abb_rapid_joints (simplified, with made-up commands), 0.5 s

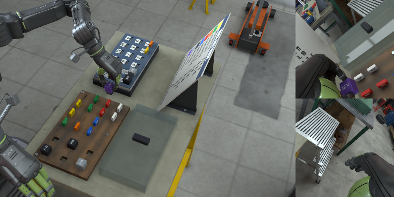R joints 114 36 -73 63 -104 94 -155, 597 -273 282, 0 0 -100, 100 0 0, 96, tips 15 -12 123, 21 106 124, 4 106 125, -13 107 122, -28 104 102. L joints 101 59 -83 110 71 -82 55, 509 260 102, 0 0 -100, -100 -7 0, 12, tips 16 -27 124, 16 -64 126, 7 -45 63, -10 -42 56, -22 -42 51. Torso joints 245. Camera 1019 -614 1138, -26 63 -73, 89 45 7
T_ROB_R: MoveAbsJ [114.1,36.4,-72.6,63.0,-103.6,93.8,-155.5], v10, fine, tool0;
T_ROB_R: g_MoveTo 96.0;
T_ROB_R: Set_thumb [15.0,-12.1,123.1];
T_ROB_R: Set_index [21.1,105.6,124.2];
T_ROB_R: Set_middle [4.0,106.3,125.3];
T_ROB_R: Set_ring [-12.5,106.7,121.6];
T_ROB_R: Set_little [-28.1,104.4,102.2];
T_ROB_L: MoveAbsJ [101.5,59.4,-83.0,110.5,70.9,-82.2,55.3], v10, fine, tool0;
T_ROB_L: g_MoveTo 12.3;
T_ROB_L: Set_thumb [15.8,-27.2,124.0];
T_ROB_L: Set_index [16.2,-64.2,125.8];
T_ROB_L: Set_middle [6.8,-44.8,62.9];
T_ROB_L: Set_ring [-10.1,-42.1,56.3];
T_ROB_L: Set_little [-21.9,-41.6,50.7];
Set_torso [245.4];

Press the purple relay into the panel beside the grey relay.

T_ROB_R: MoveAbsJ [114.1,36.4,-72.6,62.9,-103.6,93.8,-155.5], v10, fine, tool0;
T_ROB_L: MoveAbsJ [99.0,76.4,-79.4,108.4,76.3,-77.7,36.6], v300, fine, tool0;
T_ROB_L: g_MoveTo 0.0;
T_ROB_L: Set_thumb [17.6,-47.4,117.9];
T_ROB_L: Set_index [19.0,-42.3,118.3];
T_ROB_L: Set_middle [6.8,-44.4,63.2];
T_ROB_L: Set_ring [-10.2,-42.2,56.2];
T_ROB_L: Set_little [-21.5,-41.6,50.5];
